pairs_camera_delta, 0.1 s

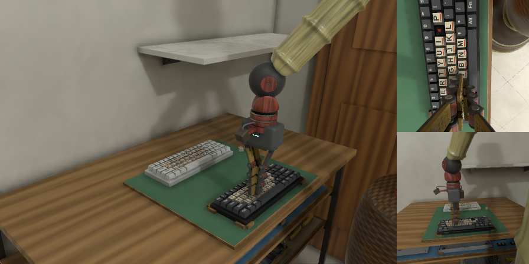R 149 141 868, -2 93 37, 75 26 -61, 0. Camera 512, 2 -93 -37

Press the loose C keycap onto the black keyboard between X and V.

position x=+0 y=+0 z=+0 grip=+1
